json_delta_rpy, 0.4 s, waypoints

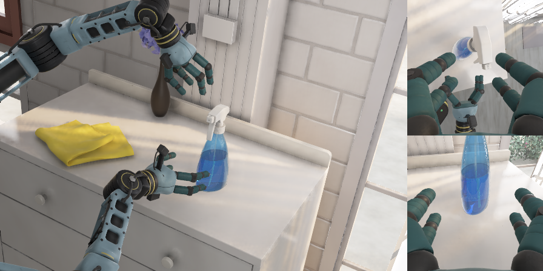R 625 149 97, 81 55 -22, 56 -83 0, 97, tips 19 -56 131, 19 57 131, -19 57 131, -19 -57 131. L 647 214 307, 52 -1 -85, 56 -75 35, 48, tips 19 32 131, 19 -32 131, -19 -32 131, -19 32 131. Camera 307 -938 862, 27 82 -50, 96 -26 9

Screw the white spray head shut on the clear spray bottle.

{"right": {"position": {"x": 1.5, "y": 0.7, "z": 0.2}, "thumb": {"thumb_x": -0.1, "thumb_y": 0.3, "thumb_z": 0.8}, "index": {"index_x": 0.0, "index_y": 0.5, "index_z": 0.3}, "middle": {"middle_x": 0.0, "middle_y": 0.2, "middle_z": 0.3}, "ring": {"ring_x": 0.0, "ring_y": 0.1, "ring_z": 0.1}}, "left": {"position": {"x": 1.0, "y": -0.4, "z": 1.4}, "index": {"index_x": 0.0, "index_y": 0.1, "index_z": 0.1}, "middle": {"middle_x": 0.0, "middle_y": 0.3, "middle_z": 0.0}, "ring": {"ring_x": 0.0, "ring_y": 0.5, "ring_z": 0.0}}}
